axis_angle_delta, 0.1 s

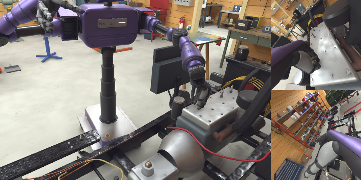R 624 -460 1492, 85 45 -27, 43 -89 -14, 168, tips 26 -19 216, 37 182 218, 7 183 219, -22 184 213, -49 181 180. L 918 360 894, 0 0 -100, 42 -91 0, 10, tips 26 -65 217, 37 -99 219, 7 -101 220, -22 -95 213, -48 -99 192. Camera 1799 -674 1677, -77 43 -47, 46 88 5

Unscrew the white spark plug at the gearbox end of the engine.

right position: -0.1 0.0 0.0; rotation: 0.46 -0.88 0.09 0.1; thumb: 0.0 0.0 0.0; index: 0.0 0.0 0.0; middle: 0.0 0.0 0.0; ring: 0.0 0.0 0.0
left position: 0.1 0.2 0.1; rotation: -0.01 0.06 -1.00 5.0; gripper: 0.9; thumb: 0.0 0.2 0.0; middle: 0.0 0.0 0.0; ring: 0.0 -0.1 0.0; little: 0.0 -0.1 0.0
